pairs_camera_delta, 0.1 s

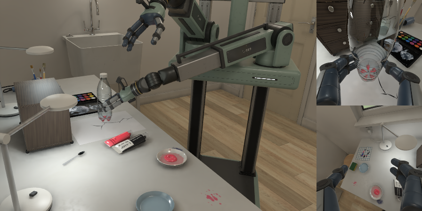R -55 -195 916, -34 87 -35, -74 -2 67, 100, tips 0 -59 146, 12 58 146, -12 58 147. L -233 -6 1304, -87 40 29, 12 -38 92, 55, tips 0 37 145, 12 -35 146, -12 -35 146. Camera 623, 2 -92 -39

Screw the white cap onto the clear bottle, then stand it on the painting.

R: position x=+0 y=+0 z=+0 grip=+1 thumb thumb_x=+0 thumb_y=+0 thumb_z=+0 index index_x=+0 index_y=+1 index_z=+0 middle middle_x=+0 middle_y=+0 middle_z=+0 | L: position x=-4 y=+22 z=+13 rotation rx=+0.2 ry=+0.1 rz=+0.2 grip=-15 thumb thumb_x=+0 thumb_y=-20 thumb_z=-4 index index_x=+0 index_y=+16 index_z=-3 middle middle_x=+0 middle_y=+16 middle_z=-3
